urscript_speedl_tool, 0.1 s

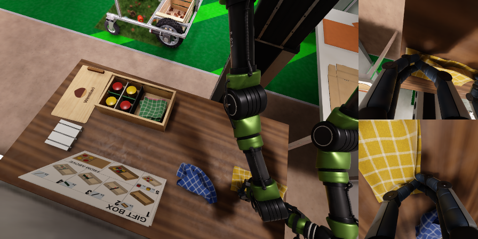R 344 787 8, -3 100 -8, -33 -9 -94, 0, tips 0 -4 145, 12 3 147, -12 3 146. L 509 785 -52, 10 90 43, -99 6 10, 0, tips 0 1 145, 12 -6 146, -12 -3 147. Base. Camera 813, 6 91 41, 100 -7 0

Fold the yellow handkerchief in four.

speedl(in_tool([0.004, 0.003, 0.001, 0.00, 0.00, 0.00]), a=5) # right
rq_move(255) # right
set_thumb([0.000, 0.000, 0.000]) # right
set_index([0.000, 0.000, 0.000]) # right
set_middle([0.000, 0.000, 0.000]) # right
speedl(in_tool([0.000, 0.000, 0.000, 0.00, 0.00, 0.00]), a=5) # left
rq_move(255) # left
set_thumb([0.000, 0.000, 0.000]) # left
set_index([0.000, 0.000, 0.000]) # left
set_middle([0.000, 0.000, 0.000]) # left
set_base([0.000, 0.000, 0.00])
